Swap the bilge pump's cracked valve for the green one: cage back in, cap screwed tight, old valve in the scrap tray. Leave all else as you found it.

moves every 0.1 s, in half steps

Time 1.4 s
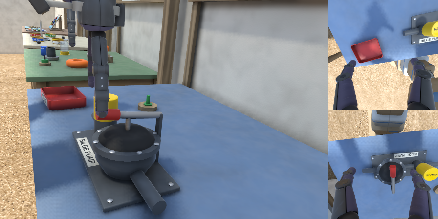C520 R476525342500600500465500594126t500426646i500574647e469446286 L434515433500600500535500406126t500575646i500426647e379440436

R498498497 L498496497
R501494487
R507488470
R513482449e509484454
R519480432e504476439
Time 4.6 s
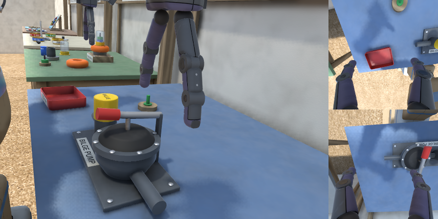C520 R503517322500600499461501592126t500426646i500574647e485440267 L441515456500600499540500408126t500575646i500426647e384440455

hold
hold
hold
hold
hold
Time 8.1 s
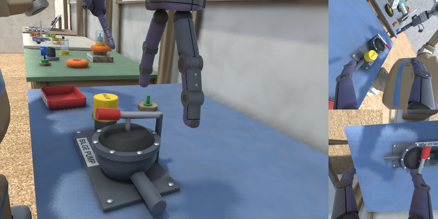C520 R503517321500600500461500592126t500426646i500574647e486440268 L460501417536552422471427438126t500575646i500426647e381489480

L504488462508514495500e534478498
L501490471507510496500e523484500
L500494481503506498500e515490498
L498496489502504499500
hold
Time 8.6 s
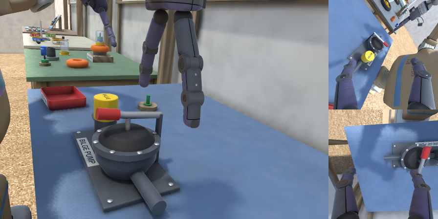C520 R503517321500600500461500592126t500426646i500574647e486441268 L460500412532555422465431437126t500575646i500426647e387485480

hold
hold
hold
L498498497
L497496495
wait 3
L500496496
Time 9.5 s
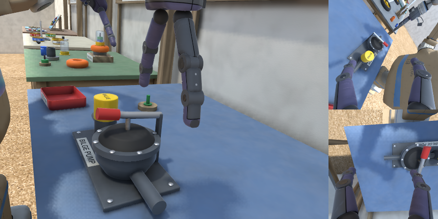C520 R503517321500600500461500592126t500426646i500574647e486440268 L460500411532555422464431437126t500575646i500426647e387485480

L501498487501504502500
L505498474503508501500
L509500457508516502500e549474491
L510502440511522503500e562460482
L511508427517526504500e575446472
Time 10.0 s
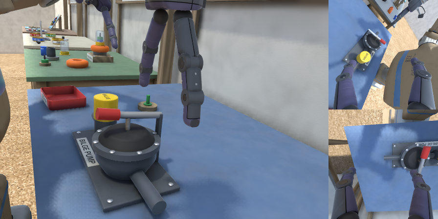C520 R503517321500600500461500592126t500426646i500574647e486440268 L462501403522559422459433438126t500575646i500426647e396480478

L510516421522526505500e583440460
L506524416530528507500e587422443
L505532421536526506500e581412426
L504542434543524504500e572406411
L504550450549520503500e560406396
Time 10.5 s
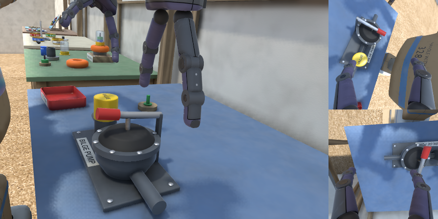C520 R503517321500600500461500592126t500426646i500574647e486440268 L464511383499582443445452431126t500575646i500426647e417460462

L506552472552516500500e545412387
L511550491554512499500e531418379
L515542509550506497500e516432386
L515532521546502495500e506446397
L515522528542500492500e501460407
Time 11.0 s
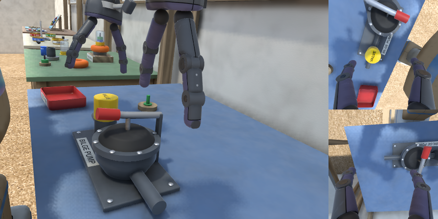C520 R503517321500600500461500592126t500426646i500574647e486440268 L467522384496598482440483422126t500575646i500426647e424440432

L514512527534498493500e498474426
L511506521523498495500e499484449
L504502514512500497500e498490471
Le501496490
hold
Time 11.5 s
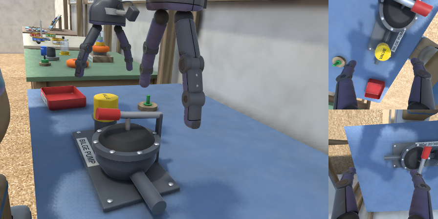C520 R503517321500600500461500592126t500426646i500574647e486440268 L470525389500600500440500420126t500575646i500426647e424436421

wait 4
L497498502
hold
L497498502
hold
hold
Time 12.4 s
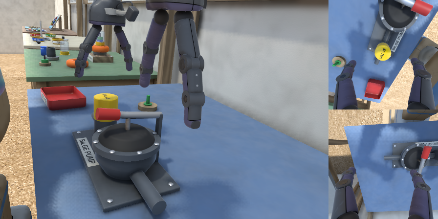C520 R503517321500600500461500592126t500426646i500574647e486440268 L470525389500600500440500420126t500575646i500426647e424436421

L494510501t500492500i500508500
L490524504t500488500i500512500
L492542505t500489500i500511500
L495556503t500491500i500511500
L496562500t500494500i500511500
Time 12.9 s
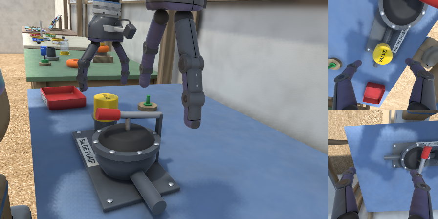C520 R503517321500600500461500592126t500426646i500574647e486440268 L469533390499600500440500420105t500561646i500439647e427439423

L496562500t500495500i500511500
L498550501t500495500i500511500
L497534502t500493500i500510500
L496516500t500493500i500504500
L497504499t500492500i500504500
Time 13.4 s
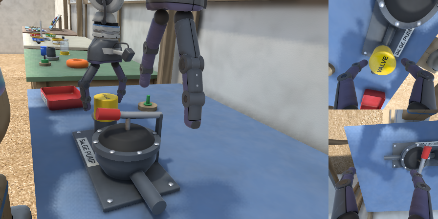C520 R503517321500600500461500592126t500426646i500574647e486440268 L469545390499600500440500420079t500550646i500455647e433444423

Lt500495500i500500499
Lt500495500i500515499
Lt500499500i500501500
Lt500498499i500499500
Lt500498499
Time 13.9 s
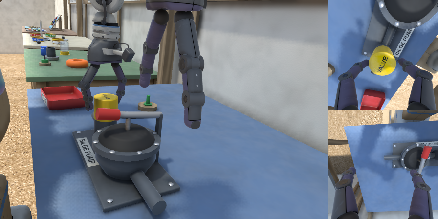C520 R503517321500600500461500592126t500426646i500574647e486440268 L469545390500600500440500420069t500545646i500459647e434445423

Lt500496500
Lt500495500
Lt500495500
Lt500495500
Lt500495500
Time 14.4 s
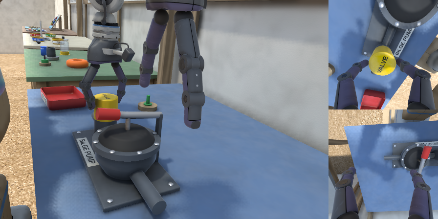C520 R503517321500600500461500592126t500426646i500574647e486440268 L469545390500600500440500420064t500538646i500457646e434445423

Lt500495500
Lt500495500
Lt500499500
Lt500491498i500516498
Lt500478494i500534492
Lt500466487i500549482
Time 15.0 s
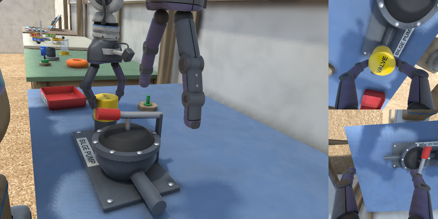C520 R503517321500600500461500592126t500426646i500574647e486440268 L469545390500600500440500420052t500533646i500463646e434445423

L498496501502492499500t500464485i500549479
L498496501502456499500t500461483i500551477
L498496501500416500500
L499496503499394498500t500462484
L499496503502390499500e506512510
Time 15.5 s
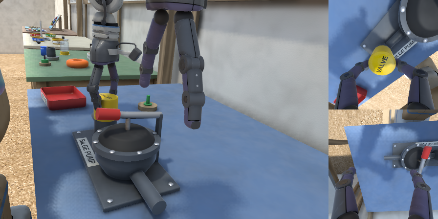C520 R503517321500600500461500592126t500426646i500574647e486440268 L469545389500600500485500401050t500532645i500465646e435447426

L499496506502390499500
L499496506500388500500
L497496507500390500500
L497496507502388499500e507512507
L495496508503388501500
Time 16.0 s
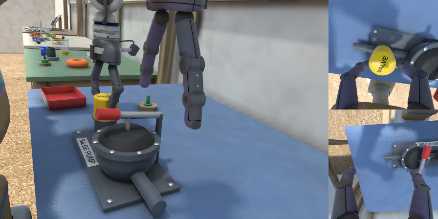C520 R503517321500600500461500592126t500426646i500574647e486440268 L470545389500600499567499426050t500532645i500465646e437450428

L494496509501390502500
L494496509501390502500
L494496509501390502500e507510507
L491496508501390502500
L490496506501390502500
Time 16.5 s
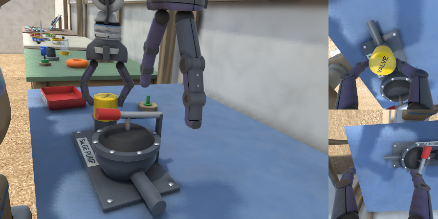C520 R503517321500600500461500592126t500426646i500574647e486440268 L470545389500600499599500515050t500533646i500465646e439453431

L490496506501390502500
L487496506501390502500
L487494506501390502500e507512503
L488496503499392503500e506510501
L487496501499390503500e502502499
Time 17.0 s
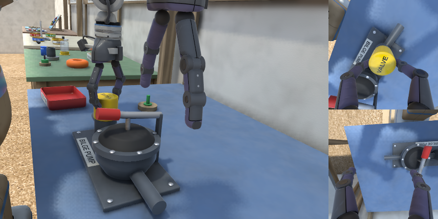C520 R503517321500600500461500592126t500426646i500574647e486440268 L471545390501600500532500595050t500532646i500465646e440457433

L487494501499392503500e500498496
L487494499499394503500e503504498
L489494497499390503500e501502497
L489494497498390501500e498496497
L490494495500398500500
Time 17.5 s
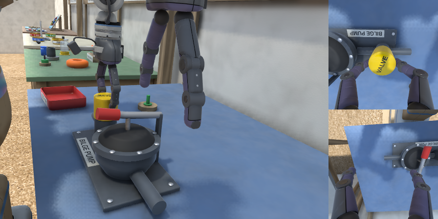C520 R503517321500600500461500592126t500426646i500574647e485440268 L470545391500600500439500579050t500532646i500464646e440457432

L491494494498436501500
L494494494498474501500
hold
hold
L494496494498504501500t500470489i500541485
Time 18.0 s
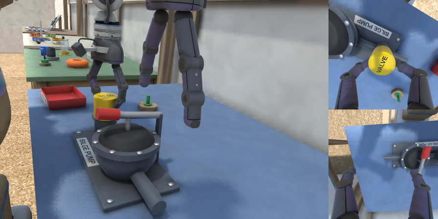C520 R503517321500600500461500592126t500426646i500574647e486440268 L470545391500600500418500558050t500531646i500464646e440457433

L494496494498506501500t500489498i500515498
L494494494500506500500t500501500i500499500
L494496494500514500500t500503500i500497500
L494496494500550500500t500505500i500496500
L495498496500588500500t500508500i500495500
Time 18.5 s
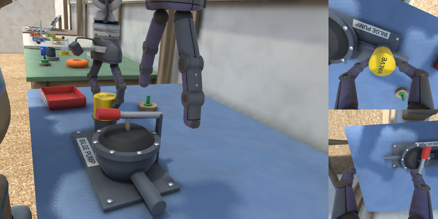C520 R503517321500600500461500592126t500426646i500574647e486440268 L470544390500600500424500565057t500535646i500461647e440457433

L497498499500608500500t500507500i500497500e494486490
L498498501499612503500t500504500i500499500
L498498501500610500500i500501500
L498498501500612500500e494484490
L497498499500610500500
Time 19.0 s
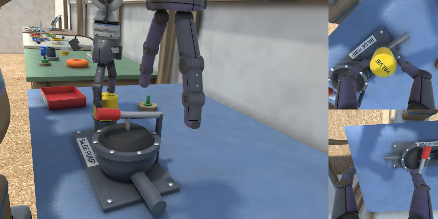C520 R503517321500600500461500592126t500426646i500574647e486440268 L469544390500600500519500598067t500542646i500458647e438453430

L498496501500612500500
L498498501500608500500
L498498501500610500500e491486489
L497498499500610500500
L497498499500610500500
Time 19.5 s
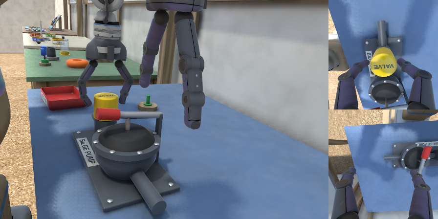C520 R503517321500600500461500592126t500426646i500574647e486441268 L470544390500600500593500537066t500542646i500459647e436449427

L497498499499612498500e493486488
L498498501497612499500
L497498502500608500500
L498498501500610500500
L497498499500610500500e492486484
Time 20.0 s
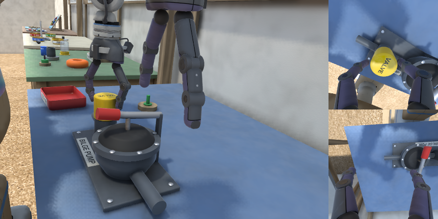C520 R503517321500600500461500592126t500426646i500574647e486440268 L470545390500600500581500442066t500542646i500459647e434446424

L498496501500612500500
L497496502500610500500
L498498501500610500500
L498498501500612500500e492488484
L497498499497608499500
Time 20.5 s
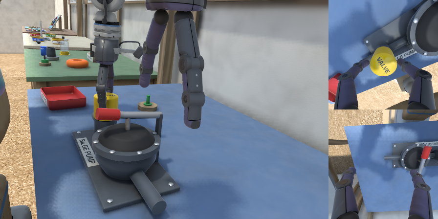C520 R503517321500600500461500592126t500426646i500574647e486440268 L470545390500600501494501400066t500542646i500459647e432442420

L496498500498610501500
L498498501500602500500e500500496
L498498501500564500500
L498498501500526500500
hold
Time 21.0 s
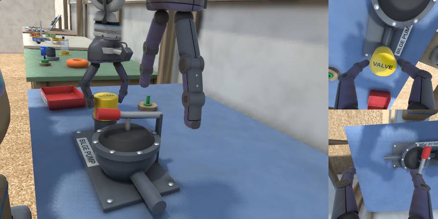C520 R503517321500600500461500592126t500426646i500574647e486440268 L470545390500600500431500427066t500542646i500459647e431441418

hold
Lt500495500i500505500
hold
Lt500495500i500505500
Lt500495500i500505500
Lt500495500i500505500
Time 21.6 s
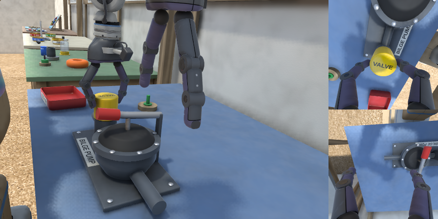C520 R503517321500600500461500592126t500426646i500574647e486440268 L470545390500600500431500427057t500537646i500463647e431441418

Lt500499500i500501500
Lt500486497i500521495
Lt500472491i500540485
L498498501499492498500t500463485i500552474
L496496500499456498500i500550475
L497496499500416500500t500462485i500552474
L498496501500396500500
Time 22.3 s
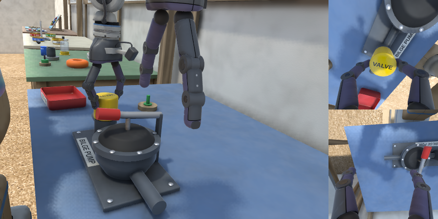C520 R503517321500600500461500592126t500426646i500574647e486440268 L470545390500600500457500410051t500534645i500466646e432442420

L498496501500392500500
L497496502500390500500
L497496502500390500500e507510512
L497496502500388500500
L497494502500388500500
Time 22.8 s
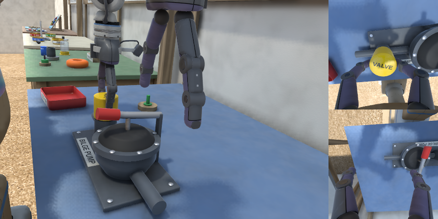C520 R503517321500600500461500592126t500426646i500574647e486440268 L470545389500600500552500415051t500534645i500466646e434446424

L497494502500388500500
L497496502500388500500
L497494502502390499500
L497494502502390499500e507510507
L497494502500390500500
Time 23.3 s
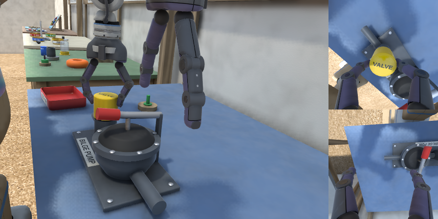C520 R503517321500600500461500592126t500426646i500574647e486440268 L470544389500600500600500499051t500534645i500466646e436450428

L497494502500392500500
L497494502500390500500
L496494500500390500500e507512507
L496494500500390500500
L496494500500390500500
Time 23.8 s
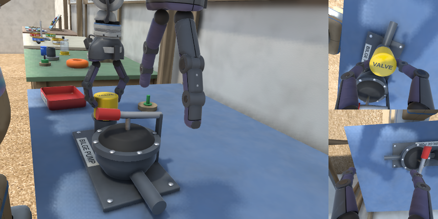C520 R503517321500600500461500592126t500426646i500574647e486440268 L470544390500600500564500577051t500534645i500466646e439453430

L496494500500388500500
L496494500500390500500e506512506
L496494500500392500500
L496494500500388500500
L496494500500390500500e499498498
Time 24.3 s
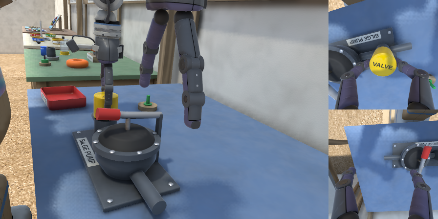C520 R503517321500600500461500592126t500426646i500574647e486440268 L470544390500600500460500592051t500533645i500466646e440458433

L496494500500396500500
L496494500500434500500
hold
hold
L497494499500500500500
Lt500471491i500542484
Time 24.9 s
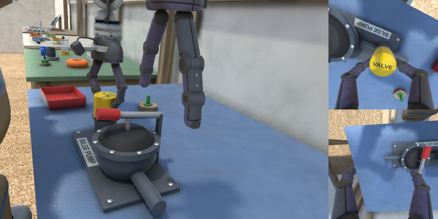C520 R503517321500600500461500592126t500426646i500574647e486440268 L470544390500600500421500561051t500533645i500466646e440457433

L497494499500502500500t500490498i500515497
L497494499500504500500t500501500i500499500
L497494499500504500500t500503500i500497500
L497496499500512500500t500504500i500496500e497492495
L496496500500548500500t500506500i500495500
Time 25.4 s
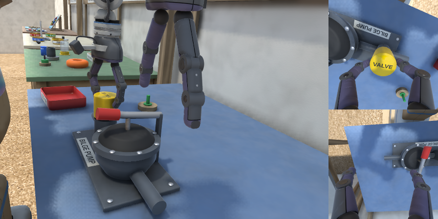C520 R503517321500600500461500592126t500426646i500574647e486440268 L470544390500600500426500568059t500538646i500462646e440456432

L497498502500586500500
L498498501500606500500
L498498501500608500500i500499500e494486490
L497498499500612500500
L496498500500610500500
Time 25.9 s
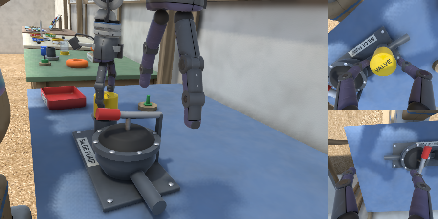C520 R503517321500600500461500592126t500426646i500574647e486440268 L470544390500600500513500599066t500542646i500459646e438453430

L498498501500610500500e493486493
L498498501500610500500
L497498499499610498500
L496498500500610500500e491484489
L497498502500612500500
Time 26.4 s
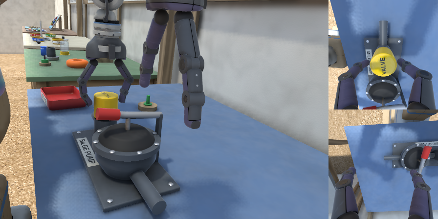C520 R503517321500600500461500592126t500426646i500574647e486440268 L470544390500600500590500543066t500542646i500459646e436449428

L498498501500612500500
L497498499499610498500
L498498501500610500500e492486486
L498496501500610500500
L497496499500610500500
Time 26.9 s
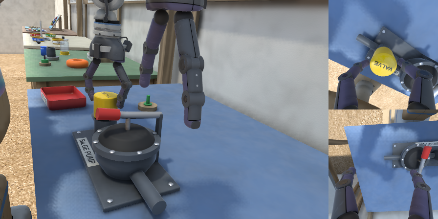C520 R503517321500600500461500592126t500426646i500574647e486440268 L470544390500600500584500446066t500542646i500459646e434445424

L496498500500610500500e492486486
L496498500498608501500
L498498501498612501500
L498498501499612498500
L498498501499610498500e490488480
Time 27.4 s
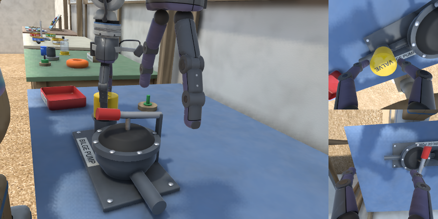C520 R503517321500600500461500592126t500426646i500574647e486440268 L470544390500600500510500401066t500542646i500459646e432442421

L496498500500610500500
L497498499500610500500e501498494
L498498501500602500500
L499498503500566500500
hold
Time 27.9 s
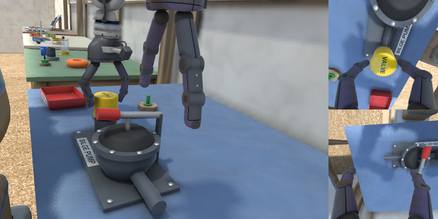C520 R503517321500600500461500592126t500426646i500574647e486440268 L470544390500600501429500430066t500542646i500459646e431440418

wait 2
Lt500495500i500505500
hold
Lt500495500i500505500
Lt500495500i500505500
Li500505500
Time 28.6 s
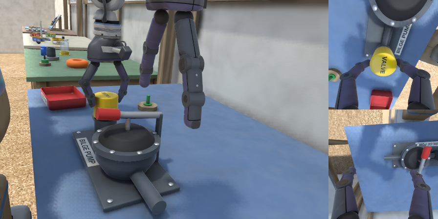C520 R503517321500600500461500592126t500426646i500574647e486440268 L470544390500600500429500429057t500537646i500464646e431440418

Lt500500501i500501500
Lt500486497i500521495
Lt500472492i500540486
Lt500462485i500551475
hold
L497496499500476500500t500462485i500551474
L497496499500434500500i500552474
L498496501499402498500
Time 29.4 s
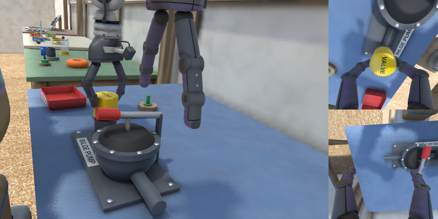C520 R503517321500600500461500592126t500426646i500574647e486440268 L470544390500600501446500416050t500534645i500466646e431441419

L498496501499392498500
L498496501500390500500
L498496501500388500500e507512512
L498496501500390500500
L497496502500388500500
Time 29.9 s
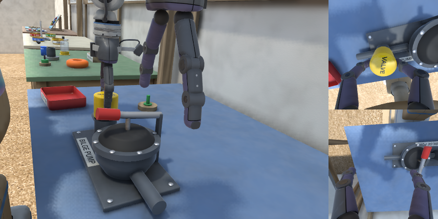C520 R503517321500600500461500592126t500426646i500574647e486440268 L470544389500600500542500409050t500534645i500467646e433445423

L497496502500390500500
L497496502500390500500
L497496502500390500500e508512509
L497494502500390500500
L497494502502390499500
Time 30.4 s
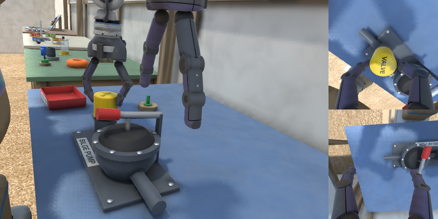C520 R503517321500600500461500592126t500426646i500574647e486440268 L470544389500600500599500486050t500534645i500467646e435448427

L497496502500388500500
L497494502500388500500
L497494502500386500500e507512507
L497494502500388500500
L496494500500388500500
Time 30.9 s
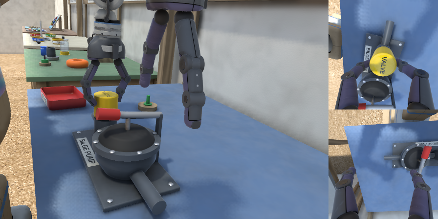C520 R503517321500600500461500592126t500426646i500574647e486440268 L470544390500600500565500576050t500534645i500467646e438452430

L496494500500388500500
L496494500500390500500e507512503
L496494500500390500500
L496494500500390500500
L496494500500390500500e507510503
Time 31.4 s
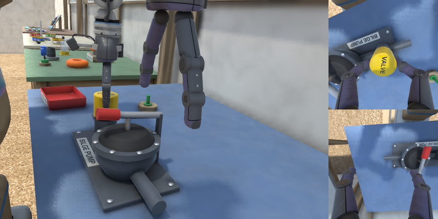C520 R503517321500600500461500592126t500426646i500574647e486440268 L470544390500600500470500595050t500534645i500466646e440456432

L496494500500390500500e500496496
L496494500500412500500
L496494500500458500500
L496494500500488500500
hold
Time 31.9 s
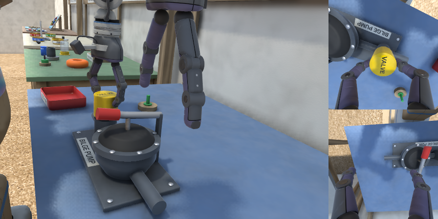C520 R503517321500600500461500592126t500426646i500574647e486440268 L470543390500600500421500562050t500534645i500466646e440456432

hold
L496494500500502500500t500480495i500529492
L496494500500504500500t500499500i500501500
L497494499501506502500t500502500i500498500
L497496499501514502500t500504500i500497500
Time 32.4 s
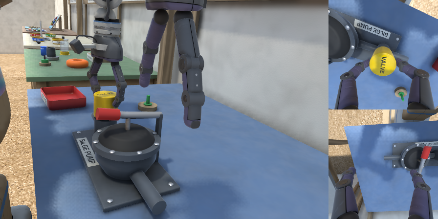C520 R503517321500600500461500592126t500426646i500574647e486440268 L470543390500600500423500563055t500535646i500464647e440456432

L497496499500548500500t500506500i500495500
L497498499500586500500t500506500i500495500e493486493
L498498501500606500500t500504500i500497500
L497498502500610500500t500501500
L497498502500610500500e491486494
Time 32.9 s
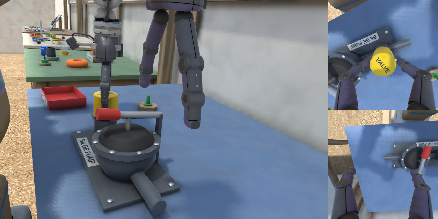C520 R503517321500600500461500592126t500426646i500574647e486440268 L470543390500600500494500600066t500542646i500459647e438453430

L498498501500610500500
L497498499500610500500
L497498499498612501500e492486491
L496498500500610500500
L498498501500610500500
